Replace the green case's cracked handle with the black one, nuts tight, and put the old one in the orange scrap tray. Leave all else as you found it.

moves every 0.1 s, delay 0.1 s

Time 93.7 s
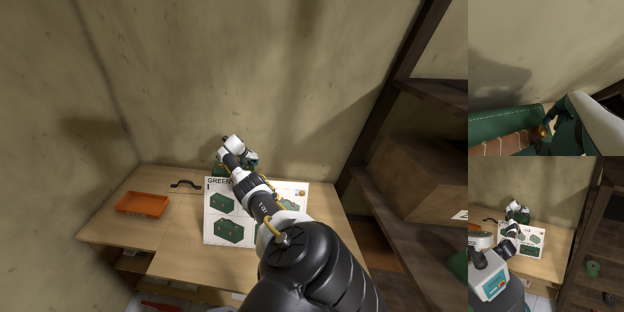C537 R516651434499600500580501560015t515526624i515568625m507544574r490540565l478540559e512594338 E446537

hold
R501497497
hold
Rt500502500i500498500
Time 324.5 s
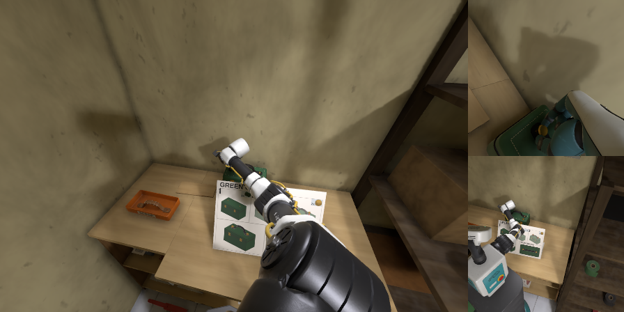C537 R494651433500600500480500598005t515532624i516561625m507544569r490540561l479539555e528602333 E446537

R499497498500522500500t504525491i502475489m500500497r500501497l500501498
R500497498500522500500t506525490i503475489m500500497
R500497498500522500500m500500497
R500497498500522500500t508524490m500501498r500501499l500501499
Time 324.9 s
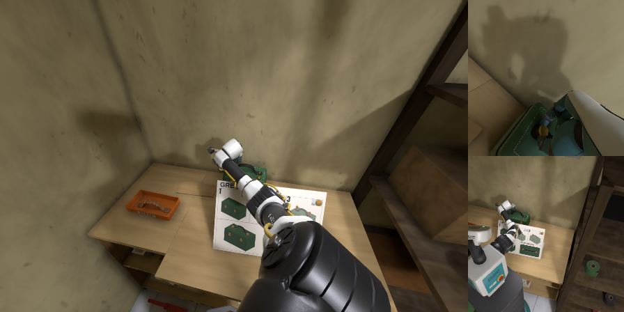C537 R494651433499600500509500600004t512533623i518560625m507544565r490540558l479540553e522603332 E446537

R500497498500522499500
R500497498500522499500
R500497498500522499500t508525490m500500499r499501499l500501499
R500497498500522500500
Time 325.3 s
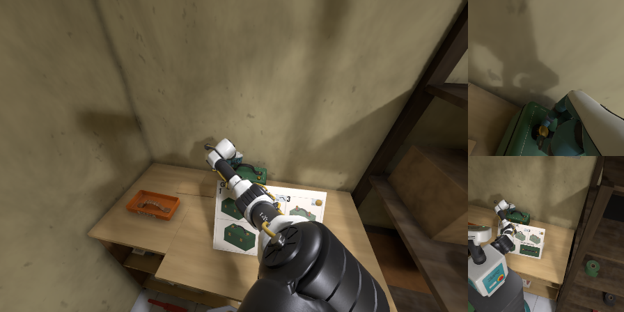C537 R494651433500600500537500593005t513533623i516560625m507545563r490541557l479541552e513601333 E446537

R500497498500522500500
R500497498500522500500i505476490r500502499
R500497498500516500500
R500498498500508500500
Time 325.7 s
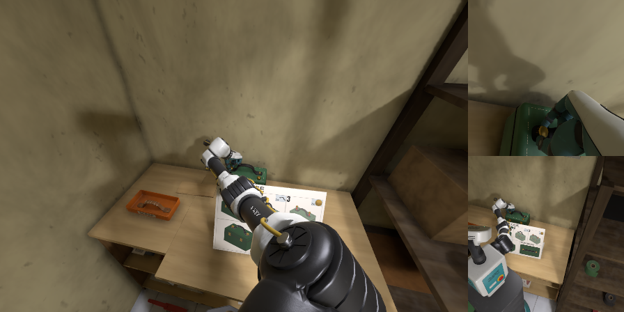C537 R494651433500600500562500578005t514532624i516559625m507545562r490542556l478542551e502594335 E446537

hold
hold
Rt509526490i504477490
Rt507518494i503485494
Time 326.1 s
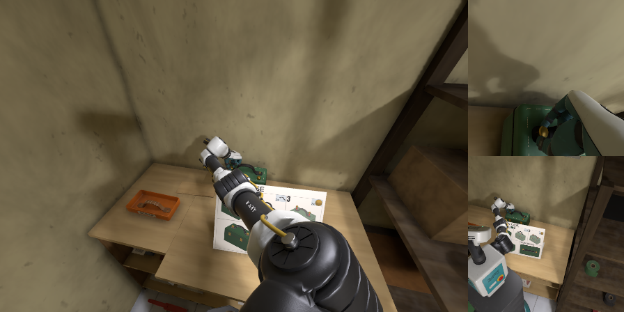C537 R494651433500600500568500574005t513532624i516559625m507545562r490543556l478542551e499590337 E446537

Rt501504499i500496499
R499498499500497500500t499498500i497502500
R500498498500488500500t499496500i498504500
R501498497500479500500t500495500i499505500m500500501r500499501l500500501
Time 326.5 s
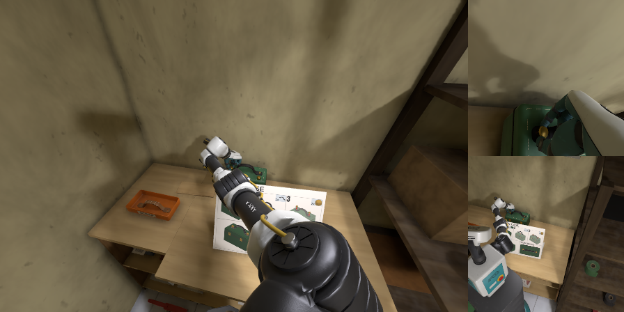C537 R494651433500600500567500574007t512531624i516561625m507545562r490543556l478542551e499591337 E446537

R502498496500474500500t502495500i499506500m500499505r500498504l500499504
R502496497500469501500t502498500i499504500m500497506r500499503l500499503
R500497497500460501500i500502500m499499507r500498506l501498505
R500497498500453500500m499500504r500499504l500499503
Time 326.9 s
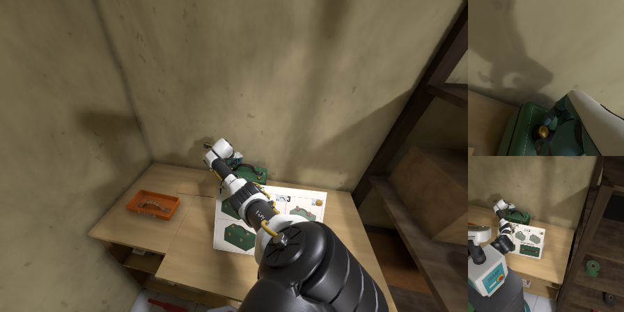C537 R494651433500600500540500592015t514526624i515567625m507543566r490542559l478541554e512601333 E446537

R500498498500451500500m500500503r500500504l500500503
R500497499501457501500m500500502r500500502l500500502
R500497499501475501500t501500500m500500502r500500502
R500497499m500500502r500500502l501500501
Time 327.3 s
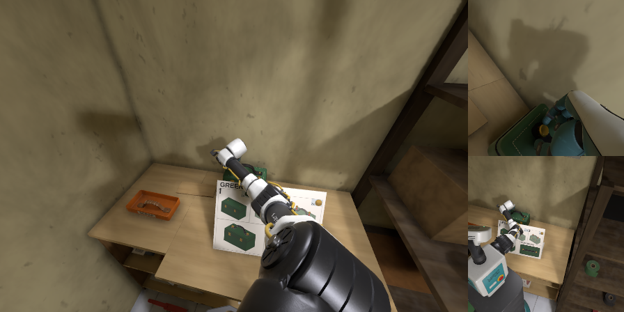C537 R494651432501600500480500598014t514526624i515568625m506542571r490541563l478540557e528602333 E446537

Rm500500502r500500502l501500501
R500498498500500501500
Rm500501502r500499501
Rl500499501
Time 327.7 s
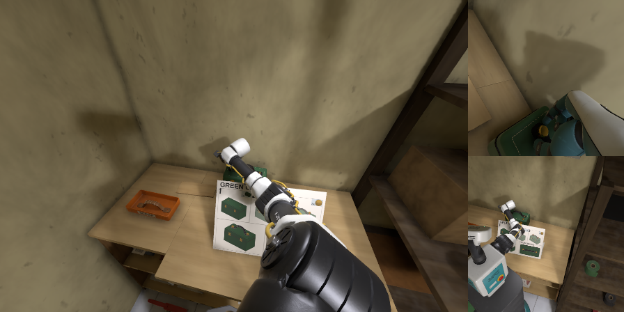C537 R494651432500600500472500596014t515526624i515568625m506542573r490541566l479540559e530601333 E446537

Rt500502500i500497500
R500497499t500506500i500493500
R500497500t501508499i501492498m500500499r500500499l500500499
Rt500505500i500495500m499500500r500501500l500501500
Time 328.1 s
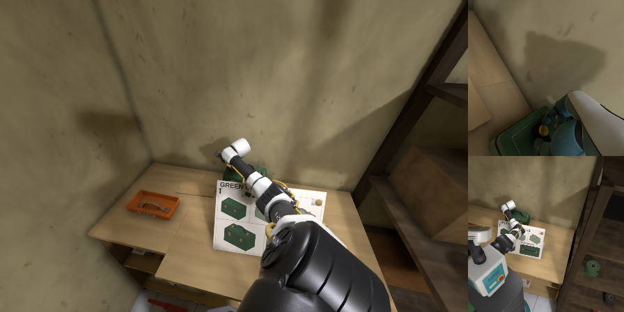C537 R494651433499600500472500596012t515528624i515565625m507543574r490540566l479539560e530601333 E446537

R500498499500501500500t500499500i500499500
R500498498t500510497i501490497m500500499r500500499l500500499
Rt502520493i504480492m500500497r500500497l501500497
Rt502525490i504476489
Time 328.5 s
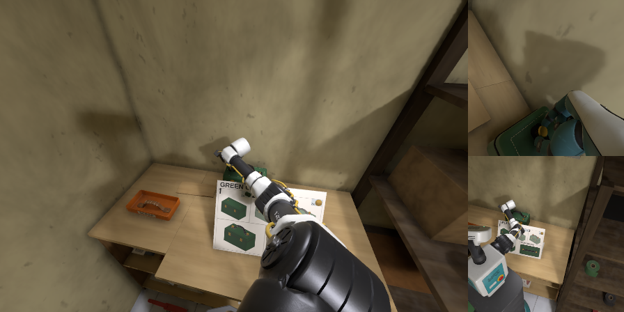C537 R494651433499600500473500596007t515530624i515562625m506543574r490541566l478539559e530601333 E446537

R500498498500501500500t502524491i504477490m500500497r500500497l501501497
R499498498500507500500t503524491i500477490m500500497r500500497
R498497498500514500500t508522492m500500497l500500498
R499497498500519499500t512522491m500500497r500500497l500500498
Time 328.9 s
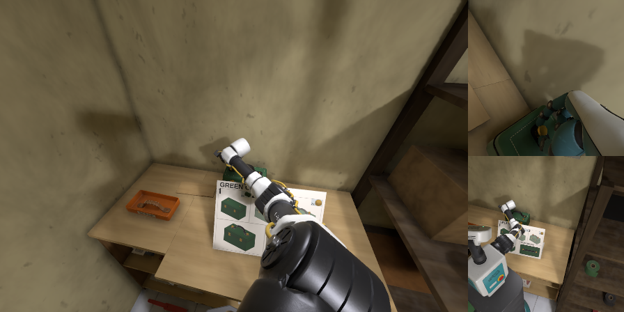C537 R494651433499600500476500597001t509534622i525557624m506543570r490541562l479540556e529601333 E446537

R501497499500521499500t514523491m500500497l500500498
R501498498500522500500
R501498498500521500500m500500497r500501497l500501498
R500498498500521500500
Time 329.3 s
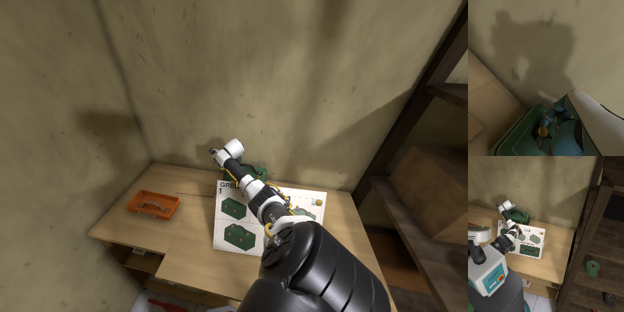C537 R494651433500600500502500600004t514532624i518559625m506543566r490540559l479540553e524603332 E446537

R499497498500521500500
R499498498500521500500i502478490m500501498r499501499l500501499
R499498499500522500500
R499497499500522499500
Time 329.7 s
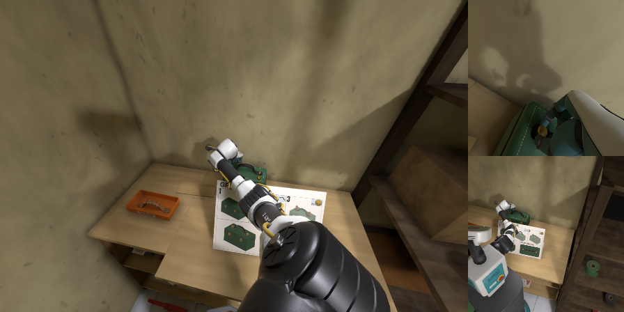C537 R494651433499600500530500595005t517532624i517559625m506544564r490541557l478541552e516602332 E446537

R499497499500521499500i504479491m500501500r500501499
R499497499500517500500
R499497499500512500500
R500497499500508500500i495478489
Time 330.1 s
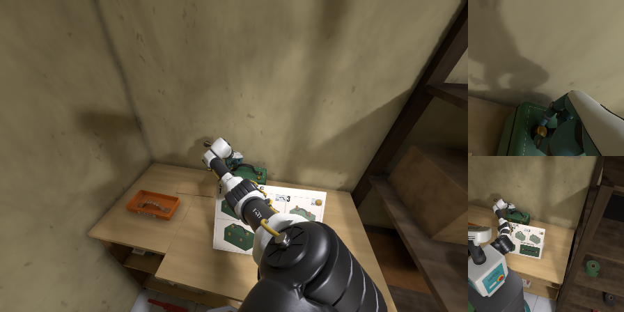C537 R494651433500600500555500584004t517533623i525557625m506545563r490542556l478542551e506597335 E446537

R501497498500507500500
R502497498500507500500t508523491i494481490
R503497497500507500500i498482491
R503497496500505500500t507524490i500481491
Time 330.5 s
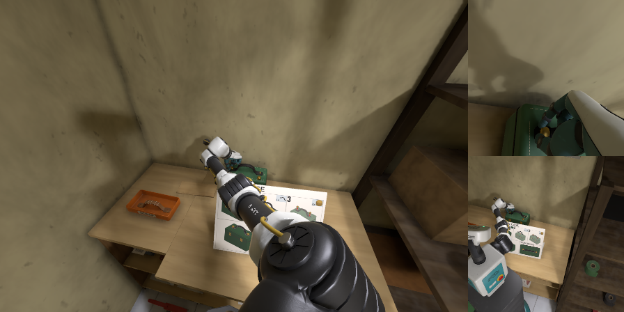C537 R494651433500600500563500577002t517533623i521556624m506545563r490543556l478542551e502593335 E446537

Rt503524491i500480491
Rt494509496i502488495
Rt489489505i498512504m500499505r500499504l501498504
Rt490494503i499504501m500498510r500498509l501497508
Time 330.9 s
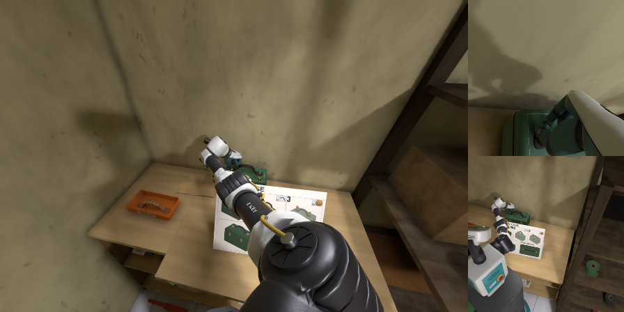C537 R494651433499600501567500574000t526547619i517550622m506545563r490543556l478542551e500592336 E446537

Rt491489504i499508502m500499511r500498509l501498508
Rt494501500i501493498m500500505r500499505l500499504
Rt496510496i503484494m500501498r500500498l500501498
R501497496500500500500t497517493i504478490m500500497r500500497
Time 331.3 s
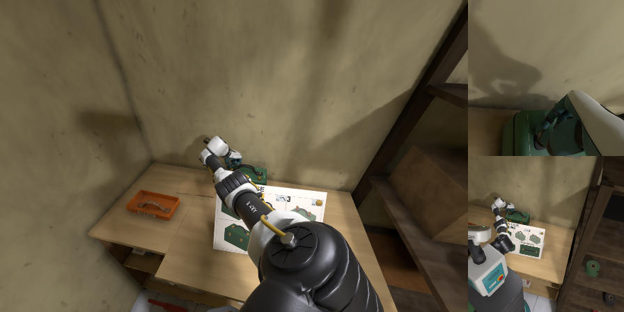C537 R494651433499600501567500574000t521544621i516557624m506543573r490540565l479539559e500591336 E446537

Rt497516493m500500497r500500497l501501497
Ri503481491m500500497r500500497l501501498
Rt497516493m500500497l501501498
Rt497515492m500500497r500500497l500500498
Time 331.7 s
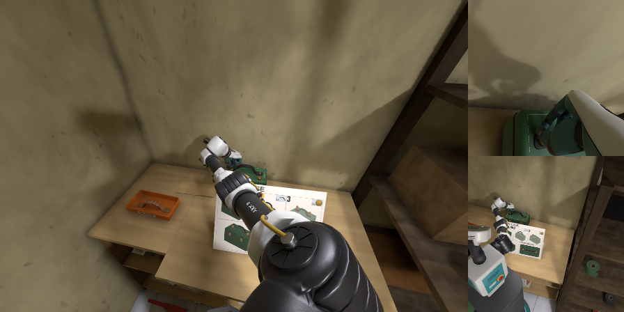C537 R494651434499600501567500574000t522546621i517553623m506544569r490540561l479540555e500591336 E446537

Rt496511493i502484492m500500499r500500499
Rt495498499i500497498m500500502r500500502l500500502
Rt494482502i497512501m500500506r500500504l500499502
Rt494477503i495518502m500500506r500499504l500499506
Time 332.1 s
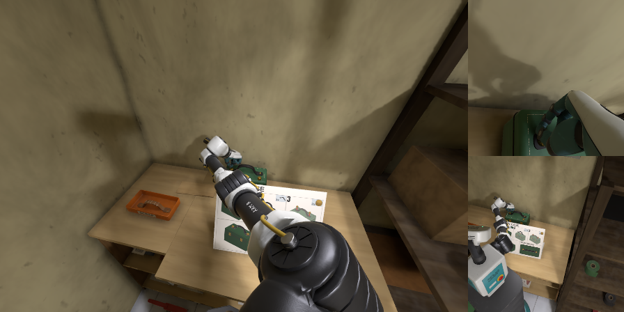C537 R494651434500600501567500574000t522545620i520554624m506544568r490540560l479540554e500591336 E446537

R501495497t494478503m500500505r500499503l500499504
R501491496t493481503i498509501m500500502r500500502
R501486496t494487502r500500502
R500483497t498498501
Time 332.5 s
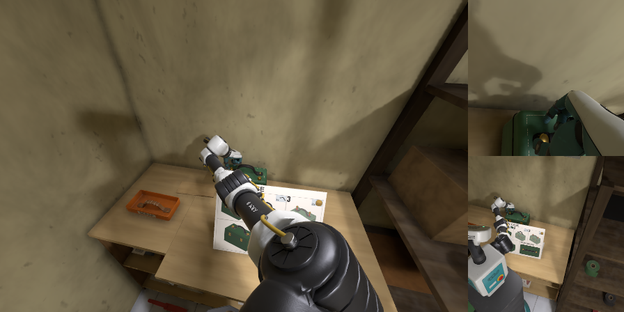C537 R494650433500600500567500574019t516523623i515571626m506544574r490539564l478539559e500591336 E446537

R500486497t501503500r500501501
Rt501505500r500501501
hold
Rt501502500
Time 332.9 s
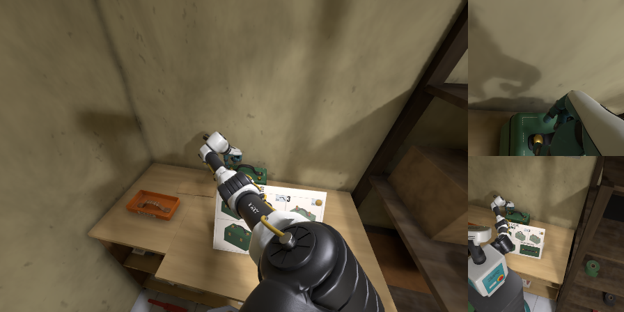C537 R494645433500600501567500574021t515522624i515571626m506544574r490540566l479539559e502593336 E446537

hold
R501497498500498500500t500501500
R501496498500490500500
R502496497500481500500
R502495496500476500500
